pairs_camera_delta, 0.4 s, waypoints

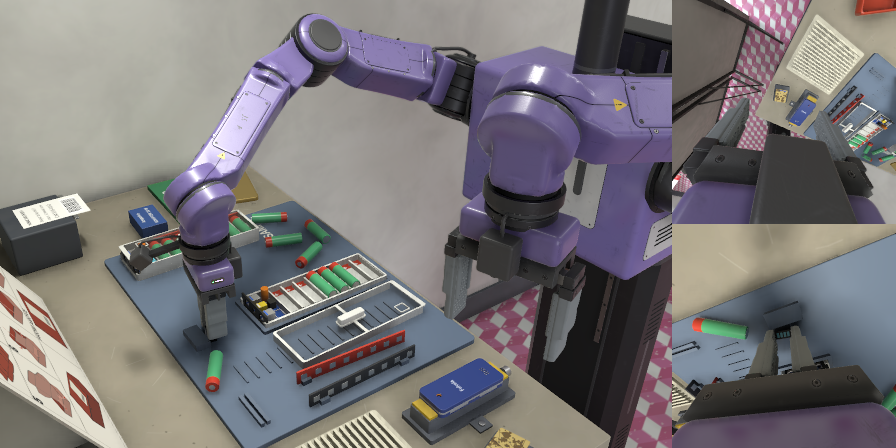R -180 146 1072, 0 86 51, -43 -46 77, 21. L 162 95 703, 0 86 51, -80 -31 52, 94. Base. Camera 1505, 0 -86 -51

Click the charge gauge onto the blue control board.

R: position x=+39 y=-36 z=+4 rotation rx=-0.1 ry=-3.4 rz=-1.9 grip=-21 | L: position x=+0 y=+0 z=+0 | base forward=+0 left=+0 turn_left=+0.0
